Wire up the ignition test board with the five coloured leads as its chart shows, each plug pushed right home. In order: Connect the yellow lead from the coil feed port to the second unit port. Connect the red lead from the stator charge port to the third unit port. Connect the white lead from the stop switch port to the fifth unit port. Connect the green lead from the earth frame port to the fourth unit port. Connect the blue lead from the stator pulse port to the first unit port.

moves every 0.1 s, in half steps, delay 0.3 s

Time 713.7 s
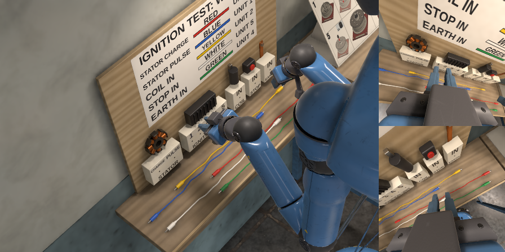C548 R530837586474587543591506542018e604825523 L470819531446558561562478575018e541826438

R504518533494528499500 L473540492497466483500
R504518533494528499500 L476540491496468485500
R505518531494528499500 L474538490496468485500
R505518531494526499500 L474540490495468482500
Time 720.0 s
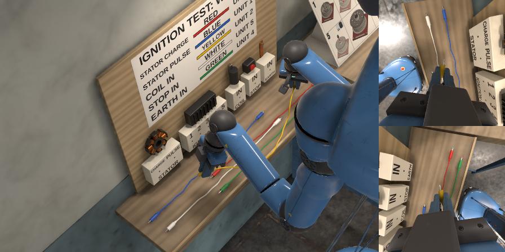C548 R546852595504594533595506471011e600824529 L468852512468595499465489593011e530824453

R472498462499464497500 L536498531496536498500
R472498460499464497500 L538498531496536498500
R472498460499464497500 L538498531496536498500
R472498462499464497500 L536498531496536498500
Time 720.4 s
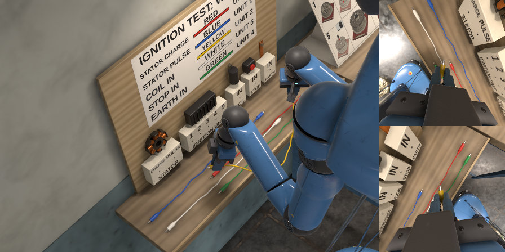C548 R541851586497595532600504498011e603825525 L476851517469595504491493599011e533825451

R470500466498466499500 L533500533496536498500
R465502477498466499500 L521502539496536498500
R459504489499464497500 L508504544496536498500
R452508508501464498500 L488506548496536498500
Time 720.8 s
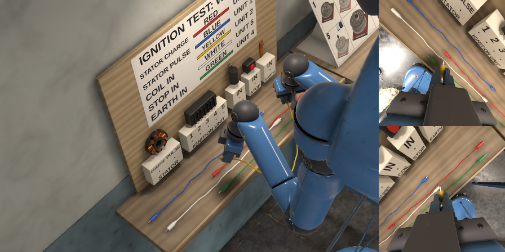C548 R535850578491595531597501526011e604825523 L485851524471595509519496598011e534825452

R443510522500464500500 L472510553498536499500
R439512531500464500500 L464512558500534500500
R438516537500466500500 L459514558499532502500
R445520536500472500500 L459518554497528501500
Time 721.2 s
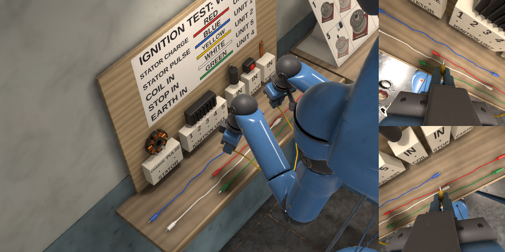C548 R525852577484595527586500551011e600825524 L485852534476596514546499589011e532823457

R453524533500480500500 L463524545500522500500
R465528528499488502500 L468528534500512500500
R474528521499494502500 L475528524500506500500
R482522514 L484522515
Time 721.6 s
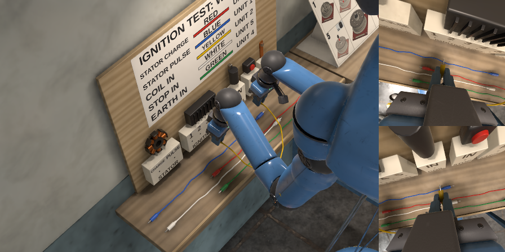C548 R512856585479595522571500570011e591822531 L476856547479596517565500576011e526820467

R489514508 L491514509
R496506503 L496506503
hold
L501500498
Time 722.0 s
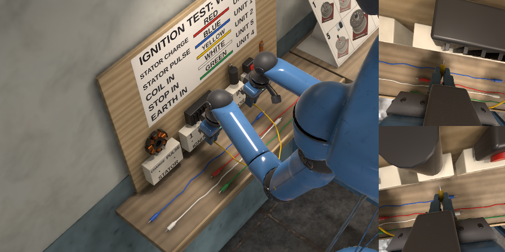C548 R506862589477595520568501573011e586820535 L471862552480596518568500573011e522817472

hold
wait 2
R496500505 L495500506
R490502511503498499500 L490500511502500501500
R485502517 L484498515
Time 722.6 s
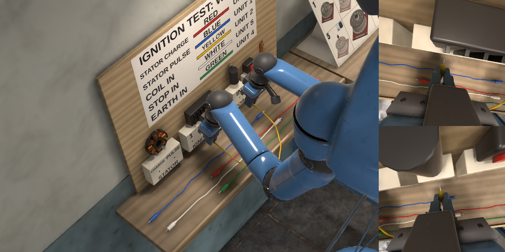C548 R506862589477595520568501573011e586820535 L471862552480596519568500573011e522817472

R481500517 L480498519
R477498520 L477500520
R475500524 L476500522
R475500524 L475500524
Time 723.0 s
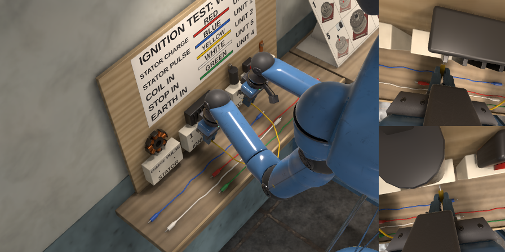C548 R504863591478595521568499574011e584819536 L469862554480596519568500573011e520816474

R475500526 L473502525
R475500524 L475500524
hold
hold
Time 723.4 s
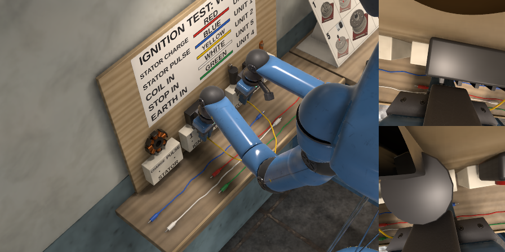C548 R501863594479596520568499574011e579816539 L466862556481596518568500573011e517813478

R490500511 L491500509
R502500501 L503500499
R505500498 L504500497
R503500499 L504500497
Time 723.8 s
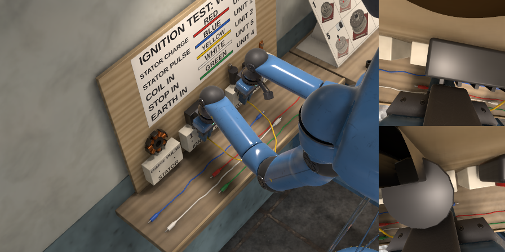C548 R501863594480596519568499574011e578815540 L466862556481596518568500573011e517812478

hold
hold
hold
R503500499 L503500499
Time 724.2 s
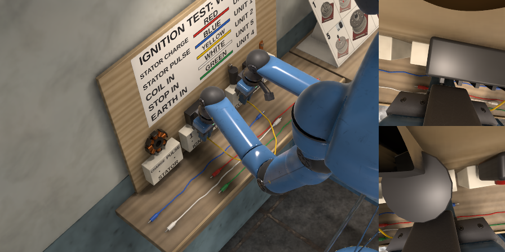C548 R501863594478595521568500574011e581817538 L466862556480596519568500573011e518814476

R505500498
hold
hold
R506500496498500499514 L504500497500500500514
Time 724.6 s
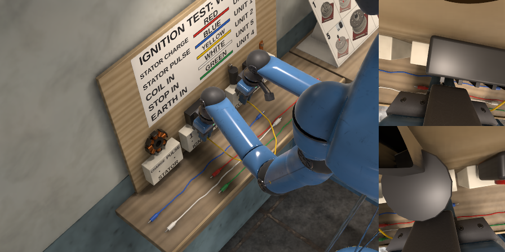C548 R501863594477595521568500574011e581817538 L466862556480596519568500573011e519814476

R506500496498500499507 L504500497498500499507
hold
L503500499500500500500
hold
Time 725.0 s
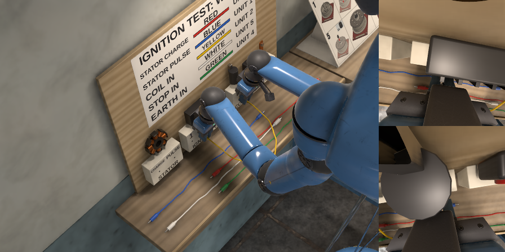C548 R501863594477595521567500574011e582817538 L466862556479596520568500573011e519814476

L501498498
R503494499 L501494498
R504484495 L504484495
R512472493500502500500 L509472491500498500500
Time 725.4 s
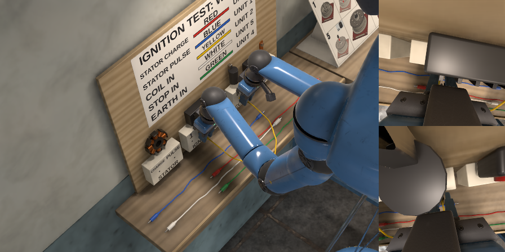C548 R502863593477595521568500574018e582818538 L467863556480596519568500573018e519814476

R522460491500506500500 L514460485500494500500
R535460497500512500500 L514458480501488498500
R545472508500520500500 L510470478504480497500
R550486520500528500500 L506486478504472497500
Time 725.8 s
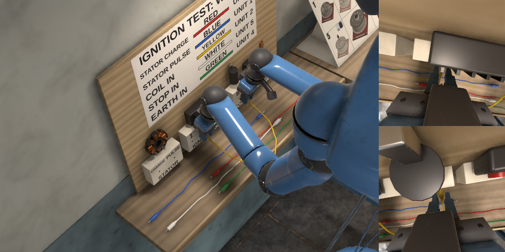C548 R504859592477595521568500573018e583818537 L468859555480596519568500574018e519815475

R555496528498534499500 L503498479502468496500
R557502534498536499500 L501502479504466495500
R558502532498536499500 L502502477504464495500
R559502530501536498500 L502502477504464495500
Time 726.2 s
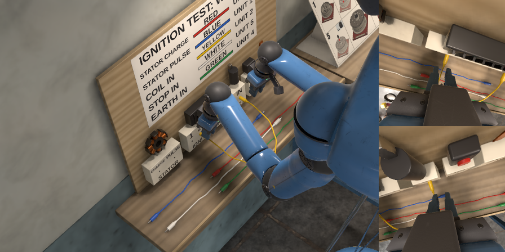C548 R513853594480595524578500562018e587820536 L470853550478596518556497583018e521817473

R559502530501536498500 L502500477504464495500
R559500530498536499500 L502502477503464495500
R558500532498536499500 L502502477504466497500
R556502531500536500500 L500502478504466497500
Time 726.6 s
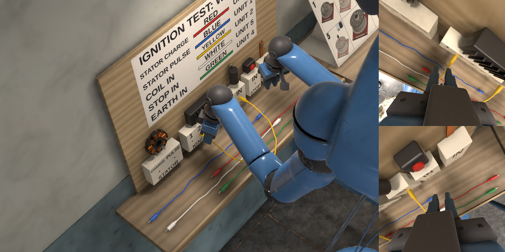C548 R526853601488595528592500538018e592821536 L470853545477596515531493595018e522818470

R557502529500536500500 L501502479504464495500
R559502530500534500500 L502502477504464495500
R559500530500534500500 L503502475504466495500
R559500530498536499500 L502500477504466495500
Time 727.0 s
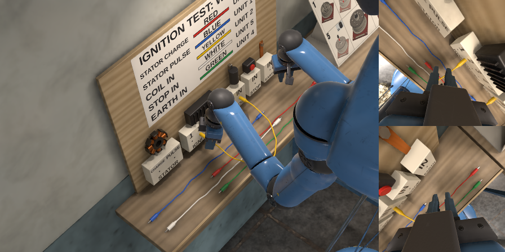C548 R539854608496596529599501511018e595822537 L471854540477597511504489599018e524819467

R557500529498536499500 L501500479503464495500
R555504528501536498500 L501502479502464496500
R552510527501536498500 L503504479504466497500
R544518523498536499500 L501502483504466495500
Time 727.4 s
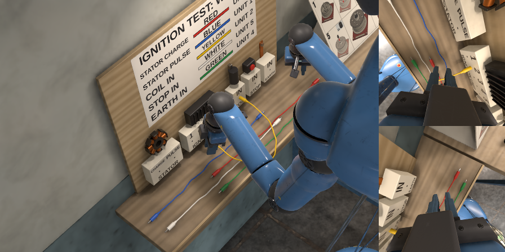C548 R552854615504596528599501484018e597822538 L471854535478597509477486596018e524820465

R534532521500536500500 L499500488504464495500
R525544516500534500500 L497502492504466495500
R518548513500532500500 L498502495504468495500
R513542510500528500500 L497500496502472496500
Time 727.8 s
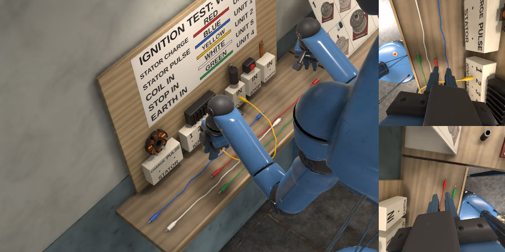C548 R563856621512596525590500457018e598821541 L472855531479598505451485586018e525821463

R508528506500520500500 L499500497501482498500
R505516504500510500500 L501500498503490499500
R502506501500504500500 L501500498
hold
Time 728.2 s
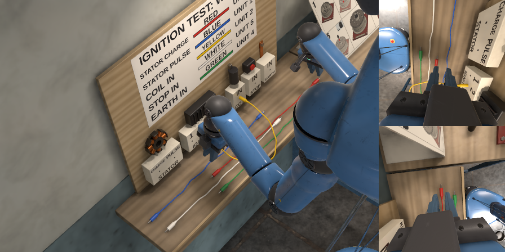C548 R568867624518596521577500436018e598821543 L471855529481598503431485571018e524821463

hold
hold
hold
hold
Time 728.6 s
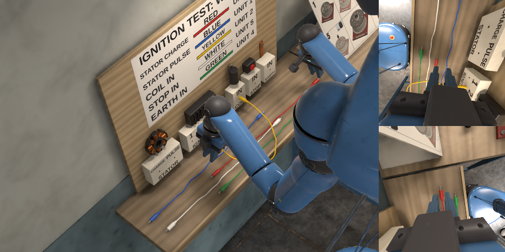C548 R569869624519596520573500432018e598820544 L471855529482598503428484567018e524821463

hold
R498500499
R497500501
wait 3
R498504499 L504516502493500501500
